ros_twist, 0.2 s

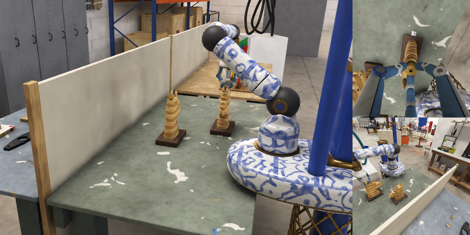R 308 -406 222, 0 1 -100, -94 33 0, 21, tips 0 -19 146, 15 9 146, -18 8 147. Base. Camera 113 1154 627, 26 -90 -35, -96 -28 3

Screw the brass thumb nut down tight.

twist: {linear: {x: 0.000, y: 0.003, z: 0.000}, angular: {x: 0.02, y: 0.04, z: -2.19}}
gripper: {position: 0.006}
thumb: {thumb_x: 0.000, thumb_y: 0.000, thumb_z: 0.000}
index: {index_x: 0.005, index_y: 0.000, index_z: 0.003}
middle: {middle_x: 0.000, middle_y: 0.000, middle_z: 0.000}
cmd_vel: {linear: {x: 0.000, y: 0.000}, angular: {z: 0.00}}
